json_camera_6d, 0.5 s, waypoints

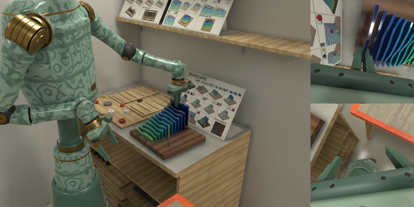R -186 193 1198, 48 83 29, -16 40 -90, 110. L 125 3 1616, 1 92 40, -79 25 -56, 6. Base. Camera 1707, 1 -91 -41
{"right": {"position": [-0.186, 0.193, 1.198], "rotation": [0.863, -0.389, -0.323, -0.155, 0.405, -0.901], "gripper": 0.110}, "left": {"position": [0.125, 0.003, 1.616], "rotation": [0.610, 0.310, -0.729, -0.792, 0.251, -0.556], "gripper": 0.006}, "base": [0.000, 0.000, 0.000]}

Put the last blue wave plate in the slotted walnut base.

{"right": {"position": [-0.186, 0.192, 1.198], "rotation": [0.863, -0.389, -0.323, -0.155, 0.404, -0.902], "gripper": 0.110}, "left": {"position": [0.123, 0.013, 1.623], "rotation": [0.609, 0.282, -0.742, -0.793, 0.252, -0.555], "gripper": 0.000}, "base": [0.000, 0.000, 0.000]}
